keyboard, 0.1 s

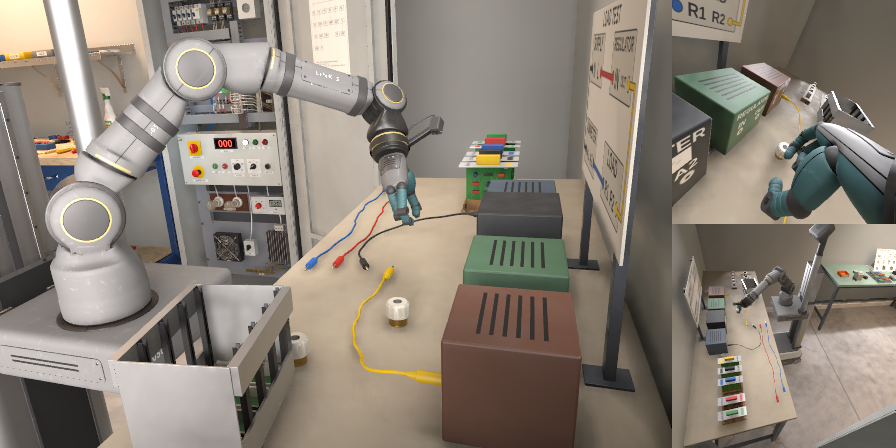R 106 255 774, 31 95 -11, -36 0 -93, 17, tips 14 19 91, 14 60 92, 6 37 62. Base. Camera 372, -2 31 95, 100 7 0

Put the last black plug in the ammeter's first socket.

> a2 f1 w2 q2 j1 x1
